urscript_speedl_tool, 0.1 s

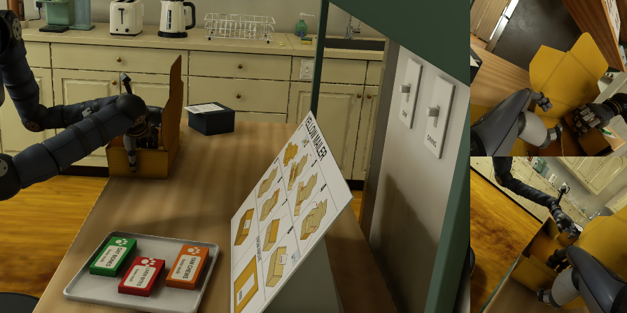R -228 525 1318, 0 99 16, 3 -16 99, 48, tips 15 17 124, 20 78 125, 4 81 125, -12 78 122, -28 79 109. L -217 494 1506, 1 23 -97, -99 15 2, 39, tips 26 -27 123, 24 -81 125, 9 -80 125, -10 -41 64, -21 -39 59. Base. Camera 1425, 2 35 94, 100 -5 0

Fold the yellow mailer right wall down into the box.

speedl(in_tool([0.003, -0.016, 0.023, 0.25, -0.01, 0.01]), a=5) # right
rq_move(148) # right
set_thumb([0.000, 0.013, 0.000]) # right
set_index([0.000, -0.011, 0.000]) # right
set_middle([0.000, -0.013, 0.000]) # right
set_ring([0.000, -0.012, 0.000]) # right
set_little([0.000, -0.023, 0.000]) # right
speedl(in_tool([0.000, 0.000, 0.000, 0.00, 0.00, 0.00]), a=5) # left
rq_move(117) # left
set_thumb([0.000, 0.000, 0.000]) # left
set_index([0.000, 0.000, 0.000]) # left
set_middle([0.000, 0.000, 0.000]) # left
set_ring([0.000, 0.000, 0.000]) # left
set_little([0.000, 0.000, 0.000]) # left
set_base([0.000, 0.000, 0.00])
